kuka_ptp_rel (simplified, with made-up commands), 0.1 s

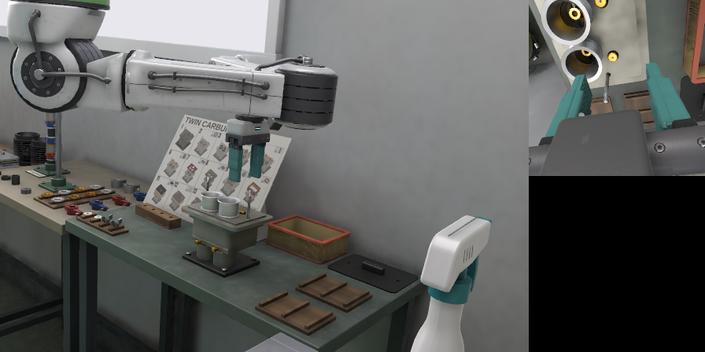R joints 54 89 -89 127 90 -92 -18, 773 4 1014, 0 0 -100, 100 1 0, 58. Torso joints 434. Base. Camera -104 -782 1306, 75 62 -24, 65 -75 8

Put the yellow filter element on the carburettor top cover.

PTP_REL {A1 -1.38, A2 -0.75, A3 -0.91, A4 -3.98, A5 -1.15, A6 0.45, A7 -2.60}
